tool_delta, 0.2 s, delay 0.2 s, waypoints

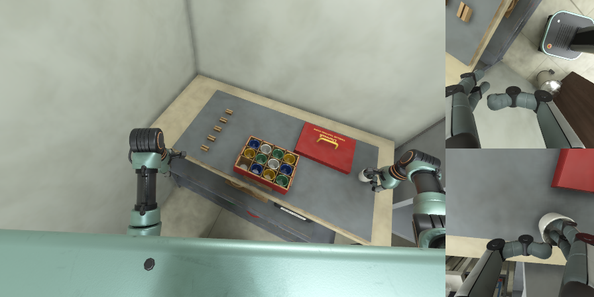R 636 763 270, 0 100 0, 30 0 95, 18, tips 0 26 99, 12 62 146, -12 60 147. L -202 640 290, 0 100 7, 14 7 -99, 19, tips 0 -26 100, 12 -66 146, -12 -59 147. Base. Camera 1677, 0 85 52, 100 0 0

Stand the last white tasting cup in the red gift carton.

R500500500501500499497t500500500i500504501m500491500 L500500500500500500500t500501499i500500500m500499500 B501499500
